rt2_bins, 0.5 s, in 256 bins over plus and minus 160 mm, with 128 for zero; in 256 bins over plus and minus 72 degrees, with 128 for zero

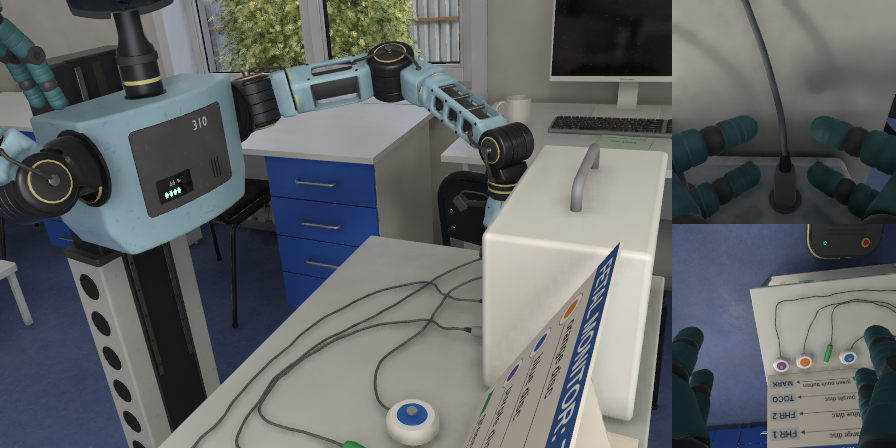R 294 -372 1272, 0 0 -100, 0 100 0, 112, tips 19 -66 131, 19 66 131, -19 66 131, -19 -66 131. L 562 290 833, 1 0 -100, -10 100 0, 31, tips 19 23 109, 19 -23 109, -19 -24 109, -19 24 109. Base. Camera 883 -640 1379, -54 73 -42, 83 55 -10

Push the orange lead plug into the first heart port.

0 128 128 128 128 128 128 0 128 128 128 128 128 128 128 128 128 128 128 128 112 122 159 128 128 128 171 128 130 130 128 126 130 128 126 130 128 130 130 128 128 128
